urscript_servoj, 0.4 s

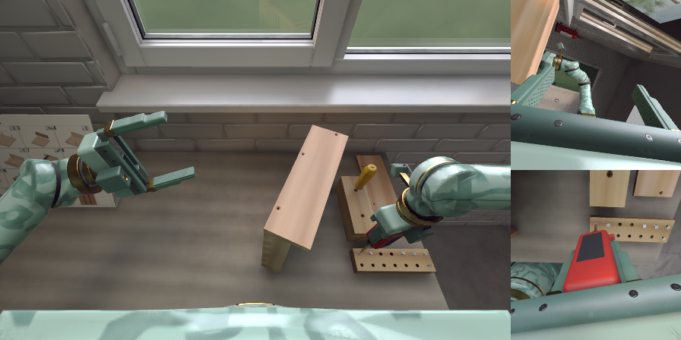R joints 89 67 -122 131 85 -76 -103, 292 -289 188, 0 0 -100, 26 -97 0, 42. L joints -1 48 -12 124 148 -49 32, 360 133 405, 25 -96 12, 14 16 98, 110. Torso joints 437. Base. Head 0 55. Camera 108 0 704, 57 0 -82, 0 -100 0
servoj([1.5535, 1.1716, -2.1354, 2.2829, 1.4813, -1.3339, -1.8027]) # right
rq_move(158) # right
servoj([-0.0108, 0.8388, -0.2062, 2.1649, 2.5761, -0.8588, 0.5628]) # left
rq_move(0) # left
set_torso([0.437])
set_base([0.000, 0.000, 0.0000])
set_head([0.0000, 0.9600])

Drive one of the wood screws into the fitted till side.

servoj([1.6139, 1.2052, -2.1177, 2.3294, 1.5610, -1.3987, -1.7919]) # right
rq_move(182) # right
set_head([-0.0017, 0.9604])
